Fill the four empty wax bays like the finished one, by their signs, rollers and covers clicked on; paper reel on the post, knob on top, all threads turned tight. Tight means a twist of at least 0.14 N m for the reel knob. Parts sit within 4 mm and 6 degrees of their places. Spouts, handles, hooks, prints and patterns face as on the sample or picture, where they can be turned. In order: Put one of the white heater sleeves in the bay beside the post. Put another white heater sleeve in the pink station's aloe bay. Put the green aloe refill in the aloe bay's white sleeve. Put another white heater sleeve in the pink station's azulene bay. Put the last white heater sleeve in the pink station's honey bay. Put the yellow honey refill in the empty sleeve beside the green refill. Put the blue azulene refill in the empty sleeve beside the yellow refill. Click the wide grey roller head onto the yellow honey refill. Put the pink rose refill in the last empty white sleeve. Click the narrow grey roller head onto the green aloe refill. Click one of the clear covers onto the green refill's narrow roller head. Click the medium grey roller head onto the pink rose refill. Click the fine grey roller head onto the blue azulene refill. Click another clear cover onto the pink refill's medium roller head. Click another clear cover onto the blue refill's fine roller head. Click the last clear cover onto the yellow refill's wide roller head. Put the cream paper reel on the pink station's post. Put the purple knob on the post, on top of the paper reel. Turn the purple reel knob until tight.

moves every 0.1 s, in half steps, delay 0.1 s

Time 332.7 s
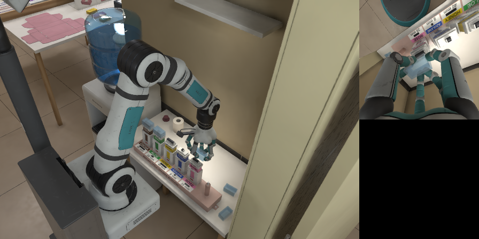C543 R527744461496600493566508574023t500477646i531491645m507517644r493517644l466490645e478609417

R495510497
R499504498501500502500m500468482r498470484
hold
R500498497m502468482r497470485l536512479
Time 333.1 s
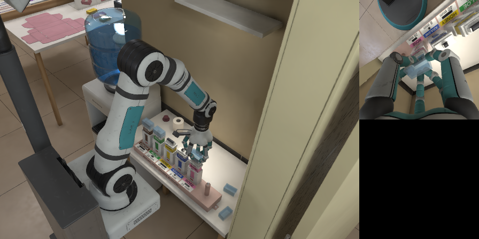C543 R524746462494600494570509571024t500477646i531490645m508516645r492516645l466490645e478609417

hold
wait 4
R499498496
hold
hold
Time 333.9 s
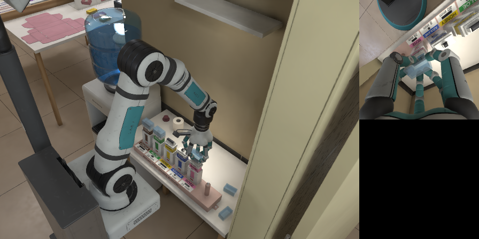C543 R524746461494600494570509571024t500477646i531490645m508516645r491516645l466490645e478609417

hold
R502500496502500496500
R503504495503498495500r499470483l536511479
R502506493505498496500i465511479r500472484l536508479
R501508494m500470483l537504479
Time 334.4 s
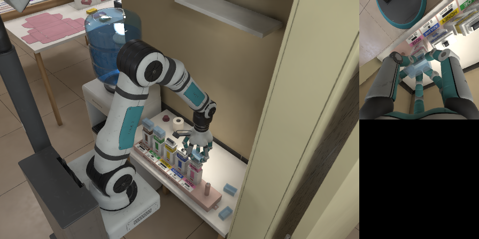C543 R525747461496600495570506571024t500476646i531490645m509515645r489515645l466493645e478609417

R499512496
R500516497
R500518497
R500520497
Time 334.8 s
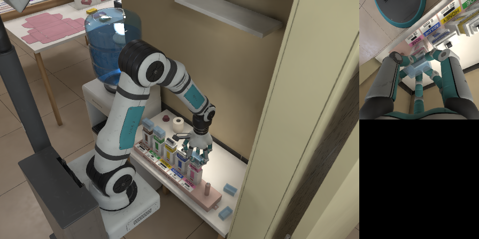C543 R525750461497600496570505572025t500476646i531490646m510515645r489515645l466492645e479610418

R500518497t500528483i465511478m500471483r501474485l537504479
R497520497l536505481
R497526497500500500500t500528484i467511481m483474477r518476478l534509482
R498532494
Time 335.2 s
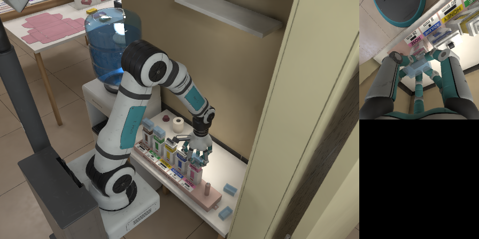C543 R525752461497600497570504572024t500475647i531489645m510515644r489514644l466490645e481610420

R498532494
R499530496
hold
hold
R498518494
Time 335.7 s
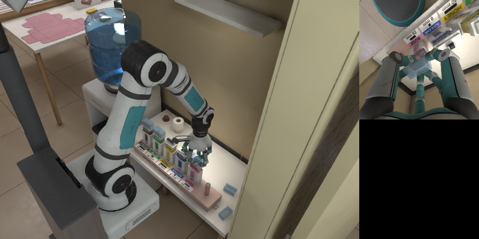C543 R525753461498600497570503571023t500475647i532490645m506516643r493516643l467491645e481611420

R498506494
R499490496
R499474496
R499470496
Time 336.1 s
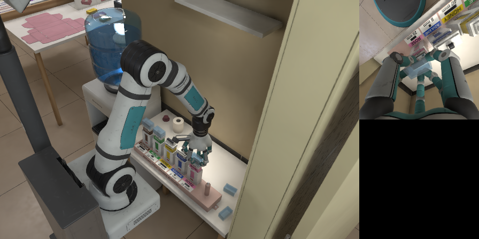C543 R525750461497600496570505571023t500477646i532491645m505517644r494517644l466492645e479610418

R500476497
R500486497
R500492497
hold
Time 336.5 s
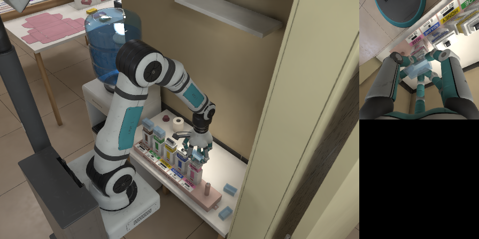C543 R525747461497600496570505572023t500477646i532491645m505517644r494517644l466493645e478609417

hold
R499498498t500526484m486472477r513473478l534505482
hold
R500498497
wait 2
R500500500495500504500
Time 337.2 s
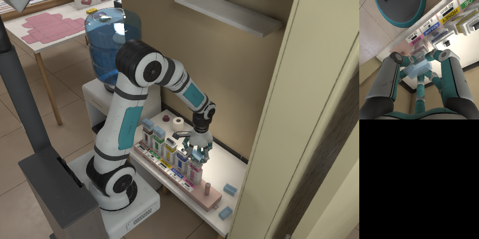C543 R525747461497600496570505572023t500477646i532491645m505517644r493517644l466492645e477608416

R501502502492500506500
R503504503494500505500
R500506500495500504500
R499508498
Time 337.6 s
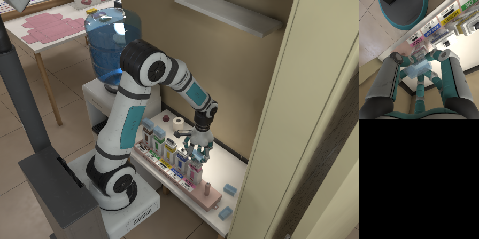C543 R525748462493599492570510571023t500477646i532491645m505517644r493517644l466492645e480610419

R499514496
R500520497
R500522497
R500520497
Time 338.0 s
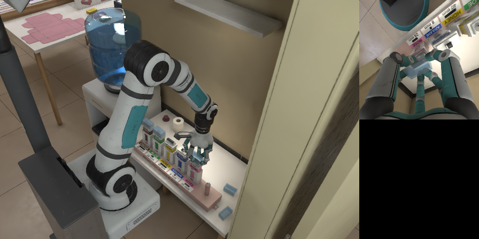C543 R525751462493599491569511571023t500477646i532491645m505517644r493517644l466492645e482611421

R500516497
R499522496t500525485
R499526496m487473479r513474479l534507483
R499528496
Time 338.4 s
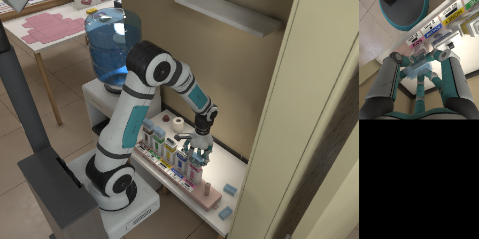C543 R525753462493599491569512571023t500478645i531491645m505517644r493517644l466493644e483612422

hold
hold
R499516496
R497504497
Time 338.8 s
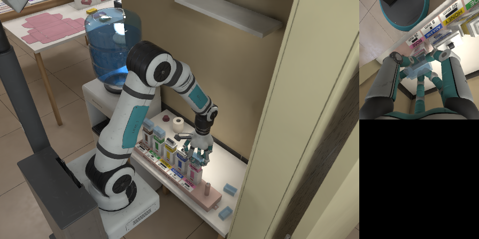C543 R525753462492599490569512571023t500478645i531492645m505517644r493517644l466493644e484613423

R499488496
R500472497
R500468497
R497476497
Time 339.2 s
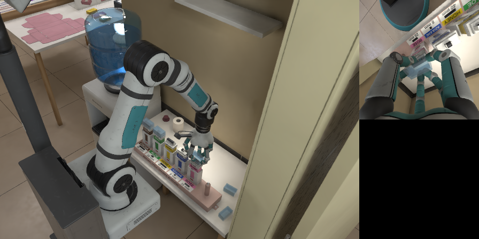C543 R525749462493599491569512571023t500477646i531491645m505517644r493517644l466493645e482611421

R497484497
R500492497
hold
R500498497
hold
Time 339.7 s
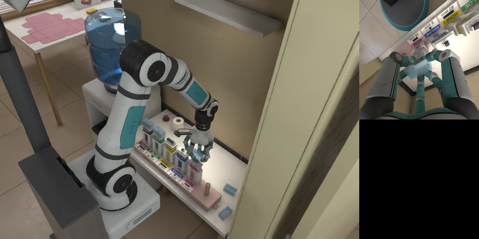C543 R525747462493599491569511571023t500477646i531491645m505517644r493517644l466493645e480610419

hold
R500500497503498497500
R497502497
R497506497503500497500
R500508497
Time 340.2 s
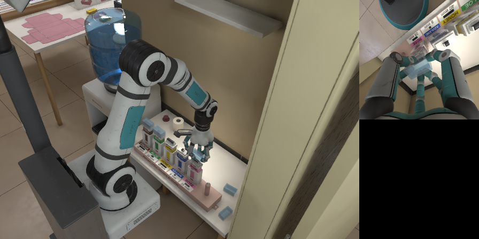C543 R525747462494600493569509572023t500477646i531491645m505517644r493517644l466493645e479610418

R500512497
R500516497
R499520496
R500520497
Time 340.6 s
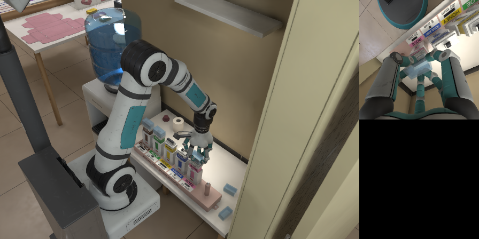C543 R525750462495600493569509572023t500477646i531491645m505517644r493517644l466493645e481611420

R500518497
R499516498
R497524497
R499528496
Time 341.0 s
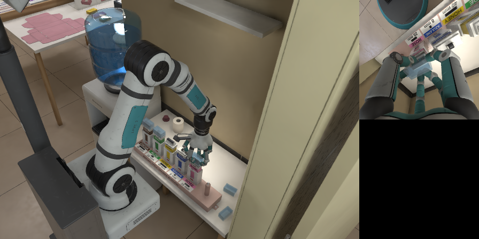C543 R525753462495600493569509572023t500477646i531491645m505517644r493517644l466493645e482612421

R499530496
R499530496502500499500
hold
hold
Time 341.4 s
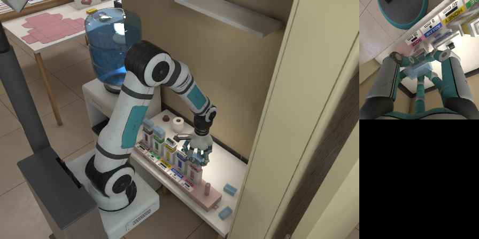C543 R525753462495600492569509572023t500478645i531492644m505517644r493517644l466493644e483612422

R499520496
R497512497
R496502495
R496494493
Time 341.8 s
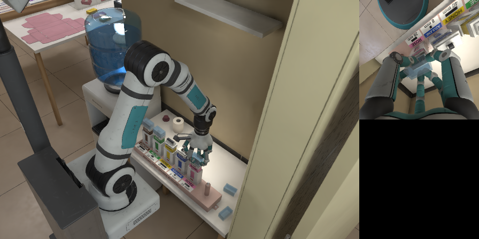C543 R525753462495600492569509572023t500478645i531492645m505517644r493517644l466493644e482612422

R498492494
R497490497
hold
hold
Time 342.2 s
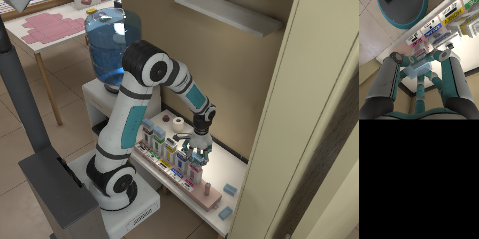C543 R525751461495600493569508572023t500477646i531492645m505517644r493517644l466493645e481611420

hold
hold
hold
hold
hold
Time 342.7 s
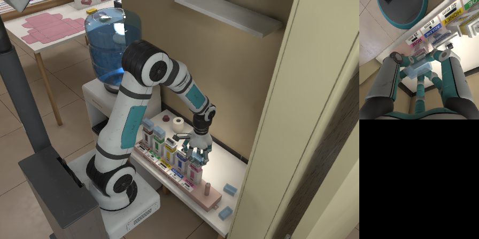C543 R525751461495600493569508572023t500477646i531492645m505517644r493517644l466493645e481611420

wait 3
R500502497498498501500
R500504497t500526484l534507482
R500508497
R499512496
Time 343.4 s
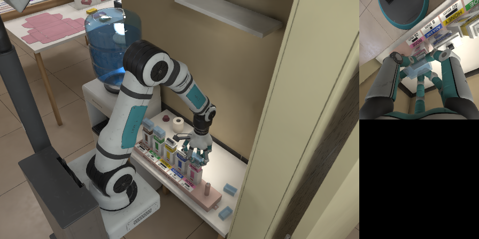C543 R525752461495600492569509572023t500477646i531492645m505517644r493517644l466493645e481611421

R499514496
R500514497
R497516497
R497520497
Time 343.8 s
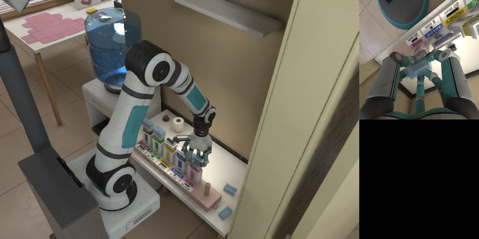C543 R525754461495600493569509572023t500477646i531491645m505517644r493517644l466493645e483612422

R499520496
hold
hold
R499508496t500514493i482505493m493485491r507486491l518504493
R499498496t500501500i499500500m500499500r500499500l501500500
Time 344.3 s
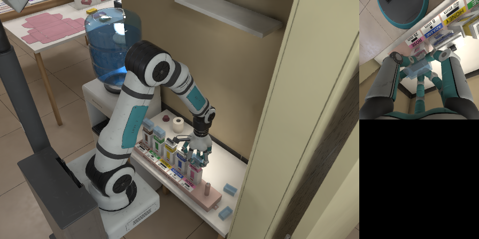C543 R525754461495600493569509572023t500477646i531491645m505517644r493517644l466493645e483612422

R499496496t500499500i500500501m501500500r499500500l500500501
Ri500500499l500499500
Rt500500499i500500499m500500499r500500499
Rt500500499i500500499m500500499r500500499l500500499
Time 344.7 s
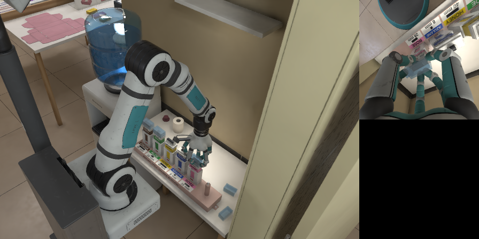C543 R525754461495600492569509572027t500475647i534491646m506519645r492518645l464492646e482612421

Rt500496499i504499500m503504500r497504500l496499500
Rt500488500i509496501m510509502r490510502l491495501
Rt500485500i513494501m515513502r487513502l488493501
Rt500490501i508496501m513510502r488510502l492495501
Ri503498501m509507501r493506501l497497501
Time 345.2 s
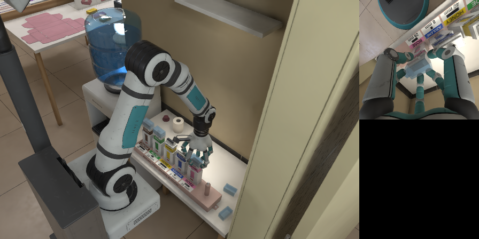C543 R525754461495600492569509572048t500464646i541487646m514526646r484526646l457488646e482612421

R499494498i499500500
R499482498i498501500r498502500l502500500
R500470497i497501500r499501500l503501500
R500466497i497501500m501500500l503501500
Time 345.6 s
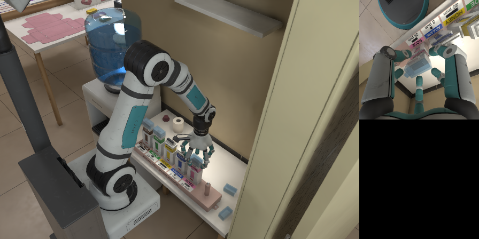C543 R525752461495600492569509572063t500460647i544486646m523532647r478532647l454485647e481611421

R500468497i497501500l503501500
R500482497i497501500l503501500
R500494497i497501500l503501500
Ri497501500l503501500
